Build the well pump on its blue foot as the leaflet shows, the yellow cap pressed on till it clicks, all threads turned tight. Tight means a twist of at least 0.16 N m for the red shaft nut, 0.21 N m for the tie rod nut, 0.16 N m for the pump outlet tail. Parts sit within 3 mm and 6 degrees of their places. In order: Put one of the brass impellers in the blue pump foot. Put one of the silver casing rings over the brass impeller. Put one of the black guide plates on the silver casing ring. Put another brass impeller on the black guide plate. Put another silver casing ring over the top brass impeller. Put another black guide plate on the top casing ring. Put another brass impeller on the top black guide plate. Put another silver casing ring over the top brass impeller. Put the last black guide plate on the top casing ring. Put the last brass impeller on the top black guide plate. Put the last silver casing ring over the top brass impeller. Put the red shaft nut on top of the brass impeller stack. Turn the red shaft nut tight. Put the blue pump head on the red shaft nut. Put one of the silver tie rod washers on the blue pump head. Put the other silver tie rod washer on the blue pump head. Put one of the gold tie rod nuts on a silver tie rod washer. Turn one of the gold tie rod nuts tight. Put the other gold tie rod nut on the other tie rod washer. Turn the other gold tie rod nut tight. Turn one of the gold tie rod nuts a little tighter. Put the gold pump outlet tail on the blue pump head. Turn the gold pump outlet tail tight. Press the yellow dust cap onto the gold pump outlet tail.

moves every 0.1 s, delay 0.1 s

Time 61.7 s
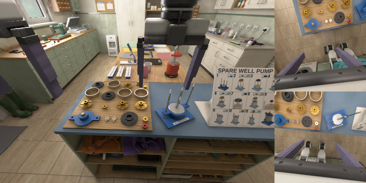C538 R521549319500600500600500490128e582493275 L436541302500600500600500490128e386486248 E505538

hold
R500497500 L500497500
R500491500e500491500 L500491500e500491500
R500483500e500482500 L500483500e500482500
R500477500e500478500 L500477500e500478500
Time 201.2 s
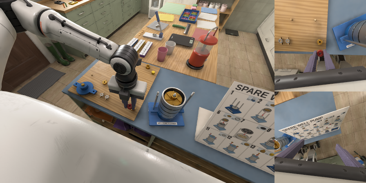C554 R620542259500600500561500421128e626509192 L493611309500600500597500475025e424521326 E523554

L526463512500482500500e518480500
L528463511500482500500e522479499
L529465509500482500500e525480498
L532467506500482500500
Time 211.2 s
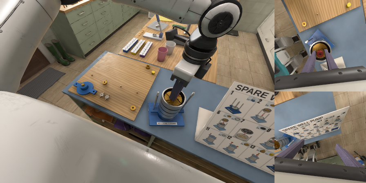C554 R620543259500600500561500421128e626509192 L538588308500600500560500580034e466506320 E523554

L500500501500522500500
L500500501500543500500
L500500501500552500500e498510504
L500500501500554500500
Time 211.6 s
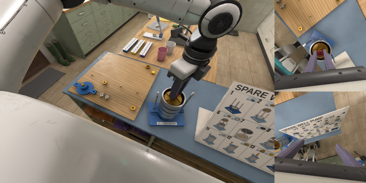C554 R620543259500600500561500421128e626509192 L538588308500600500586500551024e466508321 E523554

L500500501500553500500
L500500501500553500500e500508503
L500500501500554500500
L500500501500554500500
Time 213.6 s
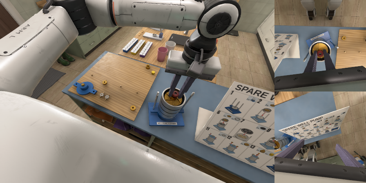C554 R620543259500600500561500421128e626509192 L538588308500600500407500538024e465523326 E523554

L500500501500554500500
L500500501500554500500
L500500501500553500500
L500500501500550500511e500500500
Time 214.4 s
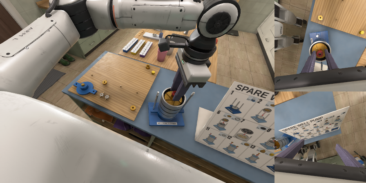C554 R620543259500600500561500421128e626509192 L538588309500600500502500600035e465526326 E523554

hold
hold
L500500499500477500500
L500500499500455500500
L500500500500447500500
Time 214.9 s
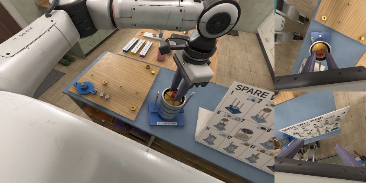C554 R620543259500600500561500421128e626509192 L538588308500600500478500598035e465526326 E523554

L500500500500446500500e501494499
L500500500500446500500
L500500500500447500500
L500500500500447500500e501494499
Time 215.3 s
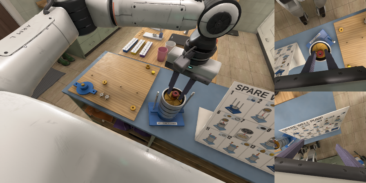C554 R620543259500600500561500421128e626509192 L538588308500600500414500551035e465524326 E523554

L500500500500446500500
L500500500501446500500
L500500500501446500500
L500500500500447500500e499493499
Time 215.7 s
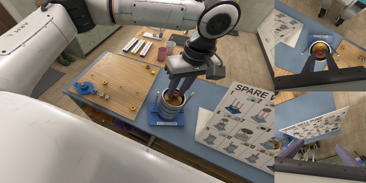C554 R620543259500600500561500421128e626509192 L538588308500600501404500473035e465522325 E523554

L500500500500447500500
L500500500500446500500
L500500500500446500500e499494499
L500500500500446500500
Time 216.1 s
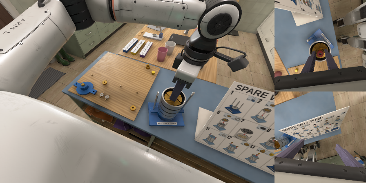C554 R620543259500600500561500421128e626509192 L538589308500600500453500411035e465520325 E523554

L500500500500446500500
L500500500500447500500e499491498
L500500500500447499500
L500500500500446499500
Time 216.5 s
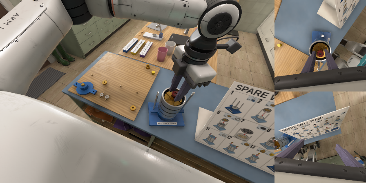C554 R620543259500600500561500421128e626509192 L538588308500600500532500405035e465517324 E523554

L500500500500446500500
L500500500500446500500e501490497
L500500500500447500500
L500499500500447500500
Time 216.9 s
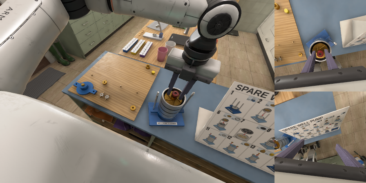C554 R620543259500600500561500421128e625509192 L538588308500600501591500459035e465513323 E523554

L500500500500446500500
L500500500500446500500e500489496
L500500500500447500500
L500500500500447499500
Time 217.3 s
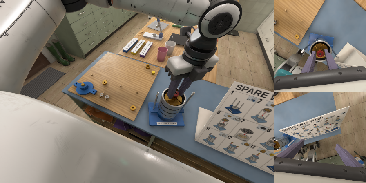C554 R620543259500600500561500421128e626509192 L538588308499600500592500538035e465509322 E523554

L500500500500450499481
L500500500500469500500e501492497
L500500500500494500500
L500500500500522500500
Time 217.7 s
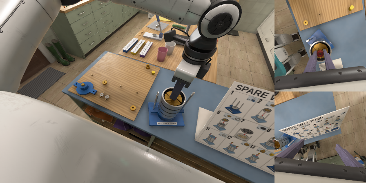C554 R620543259500600500561500421128e626509192 L538589308499600500557500582024e466506321 E523554

L501500500500543500500
L501500500500552500500e499510504
L501500500500554500500
L501500500500554500490
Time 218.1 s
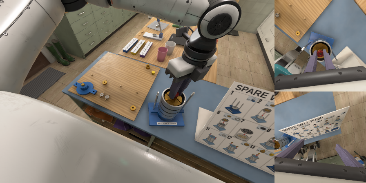C554 R620543259500600500561500421128e626509192 L538589308500600500595500532023e465509322 E523554

L500500500500553500500e499506502
L500500500500553500500
L500500500500554500500
L500500500500554501500
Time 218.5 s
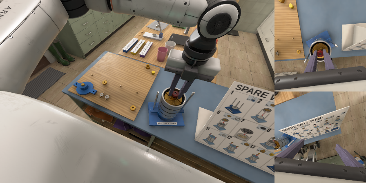C554 R620543259500600500561500421128e625509192 L538588308500600500589500454023e465513323 E523554

L500500500500553501500e501505501
L500500500500553500500
L499500500500554500500
L499500500500554501500
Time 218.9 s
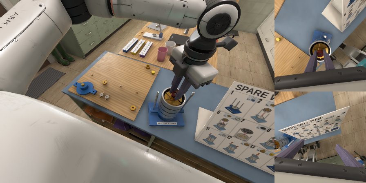C554 R620543259500600500561500421128e626509192 L538588308500600500527500404023e465516324 E523554

L499500500500553501500e500504501
L499500501500553500500
L499500501500554500500
L499500501500554501500e500506501
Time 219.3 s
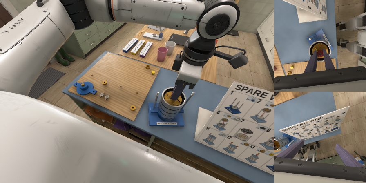C554 R620543259500600500561500421128e625509192 L538589308500600500449500414023e465520325 E523554

L500500501500553501500
L500500501500553500500e502503500
L500500501500553500500
L500500501500554500500
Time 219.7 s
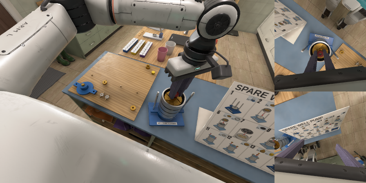C554 R620543259500600500561500421128e626509192 L538589308500600500402500478023e465522325 E523554

L500500501500554500500
L500500501500553500500e501502500
L500500501500553500500
L501500501500554500500
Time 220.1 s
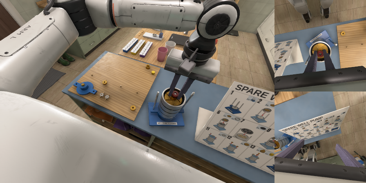C554 R620543259500600500561500421128e626509192 L538589308500600500417500555023e465524326 E523554

L501500501500554500500e501502500
L501500501500553500500
L501500501500550500512
L501500501500532500500
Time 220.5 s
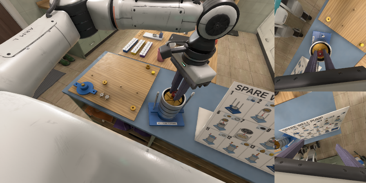C554 R620543259500600500561500421128e626509192 L538589308500600500482500598023e465526326 E523554

L501500501500512500500
hold
hold
hold
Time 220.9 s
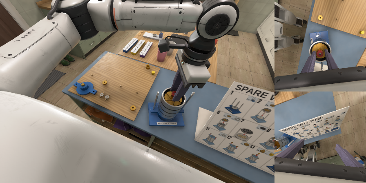C554 R620543259500600500561500421128e626509192 L538589308500600500502500600035e465527326 E523554

hold
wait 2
L500500500500477500500
L500500500500455500500e501494499
L500500500500447500500
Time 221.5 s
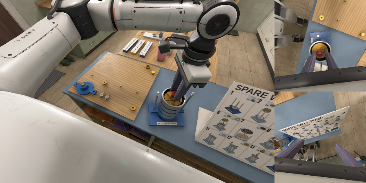C554 R620543259500600500561500421128e626509192 L538589308500600500488500599035e465527326 E523554

L500500500501446500500
L500500500501446500500
L500500500500447500500e498495500
L500500500500447500500
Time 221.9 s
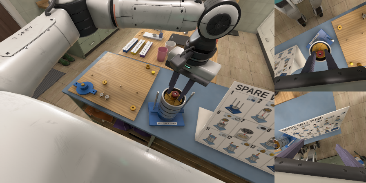C554 R620542259500600500561500421128e626509192 L538589308500600501420499560035e465525326 E523554

L500500500500446500500
L500500499500446500500e499493499
L500500500500446500500
L500500500501447500500
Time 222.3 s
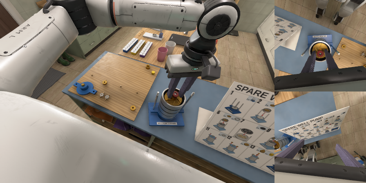C554 R620543259500600500561500421128e626509192 L538589308500600500401500483035e465522325 E523554

L500500500500447500500
L500500500500446500500e499494499
L500500500500446500500
L500500500501447500500
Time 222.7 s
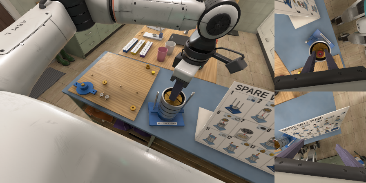C554 R620543259500600500561500421128e626509192 L538589308500600500445500417035e465520325 E523554

L500500500500446500500e498492499
L500500500500446499500
L500499500500446500500
L500500500500447500500e500493498
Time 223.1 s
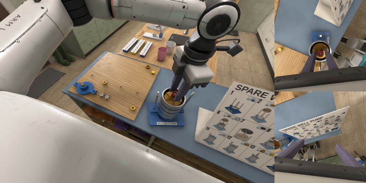C554 R620543259500600500561500421128e626509192 L538589308500600500523500403035e465517324 E523554

L500500500500447500500
L500500500500446500500
L500500500500446500500e500492498
L500500500500447500500
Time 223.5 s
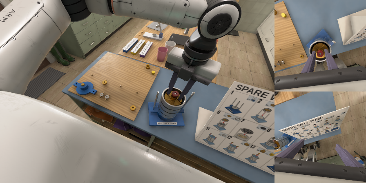C554 R620542259500600500561500421128e626509192 L538589308500600500586501450035e465514324 E523554

L500500500500447500500e500490497
L500500500500446499500
L500499500501446499500
L500500499500447500500e501490496
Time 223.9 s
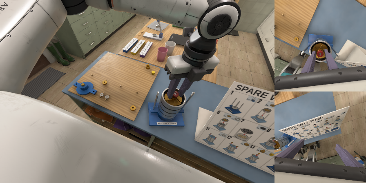C554 R620543259500600500561500421128e626509192 L538589308500600500596500528035e465510322 E523554

L500500500500451500481
L500500500500469500500
L500500500500493500500
L500500500500522500500
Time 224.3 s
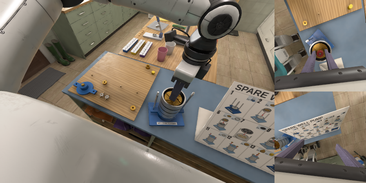C554 R620543259500600500561500421128e626509192 L538589308499600500558500581035e466507321 E523554

L500500501500543500500e499507503
L500500501500552500500
L500500501500554500500
L500500500500554500500e499508503
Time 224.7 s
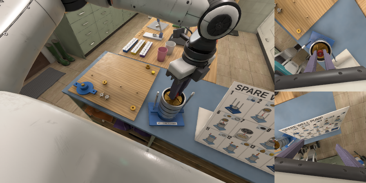C554 R620543259500600500561500421128e626509192 L538589308500600501591500541024e465510322 E523554

L500500500500553500500
L500500500500553500500
L500500500500553500500e500508502
L500500501500554501500
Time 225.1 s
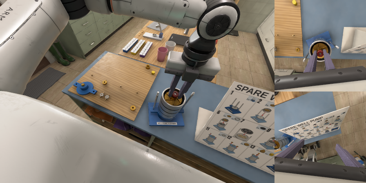C554 R620543259500600500561500421128e626509192 L538589308500600501593500462024e465514324 E523554

L500500501500554501500
L500500501500553500500e499506502
L500500501500553500500
L500500501500554500500
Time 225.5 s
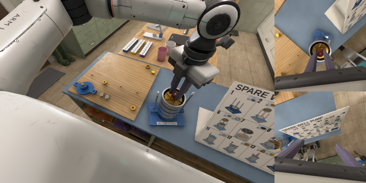C554 R620542259500600500561500421128e626509192 L538589308500600500537500407024e465517324 E523554

L500500501500554500500e501505501
L500500501500553500500
L500500501500553500500
L500500501500554500500e502504500
